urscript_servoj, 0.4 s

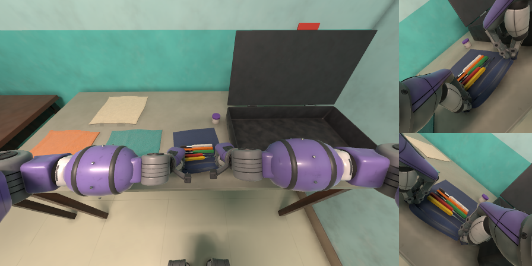R joints 86 46 -96 128 19 -75 83, 423 -81 38, 3 1 -100, 98 17 3, 0, tips 14 40 125, 25 47 125, 5 51 125, -10 43 56. L joints 82 44 -95 125 16 -74 83, 417 77 16, 1 -1 -100, -99 17 -1, 0, tips 15 -37 125, 22 -48 125, 5 -48 126, -13 -47 122. Torso joints 439. Base. Head 0 49. Camera 161 0 519, 66 0 -75, 0 -100 0
servoj([1.5005, 0.7960, -1.6700, 2.2254, 0.3250, -1.3013, 1.4541]) # right
rq_move(255) # right
set_thumb([0.014, 0.040, 0.125]) # right
set_index([0.025, 0.047, 0.125]) # right
set_middle([0.005, 0.051, 0.125]) # right
set_ring([-0.010, 0.043, 0.056]) # right
servoj([1.4257, 0.7758, -1.6500, 2.1876, 0.2855, -1.2936, 1.4458]) # left
rq_move(255) # left
set_thumb([0.015, -0.037, 0.125]) # left
set_index([0.022, -0.048, 0.125]) # left
set_middle([0.005, -0.048, 0.126]) # left
set_ring([-0.013, -0.047, 0.122]) # left
set_torso([0.439])
set_base([0.000, 0.000, 0.0000])
set_head([0.0012, 0.8517])

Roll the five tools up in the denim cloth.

servoj([1.5013, 0.7955, -1.6696, 2.2241, 0.3263, -1.3009, 1.4533]) # right
set_thumb([0.019, 0.071, 0.110]) # right
set_index([0.019, 0.034, 0.118]) # right
set_middle([0.005, 0.037, 0.118]) # right
set_ring([-0.010, 0.042, 0.056]) # right
servoj([1.4243, 0.7751, -1.6494, 2.1727, 0.2891, -1.2814, 1.4409]) # left
set_thumb([0.018, -0.070, 0.111]) # left
set_index([0.018, -0.030, 0.116]) # left
set_middle([0.005, -0.039, 0.120]) # left
